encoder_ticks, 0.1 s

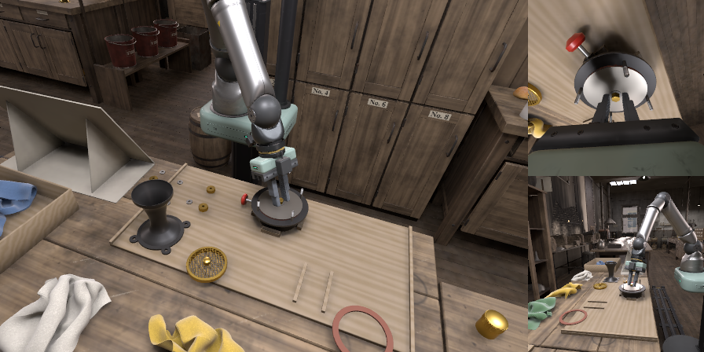R joints -7 31 34 119 -25 16 -5, 440 326 76, 18 33 -93, -88 48 0, 22. Torso joints 538. Camera 1011 462 610, -74 -24 -62, -36 93 6
1968,2402,2431,3401,1765,2226,1992,22,538

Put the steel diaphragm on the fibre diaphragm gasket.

1976,2397,2440,3400,1770,2234,1988,22,538
